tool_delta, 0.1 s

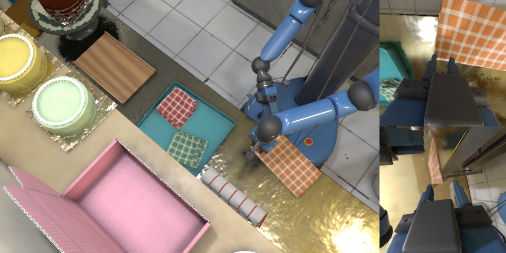R 269 1247 460, 19 30 -94, -22 94 26, 50. L 201 1216 335, 0 100 0, 65 0 -76, 30. Base. Camera 2078, -5 94 33, 100 5 0

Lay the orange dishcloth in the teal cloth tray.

R498499510 L501501504 B500500500
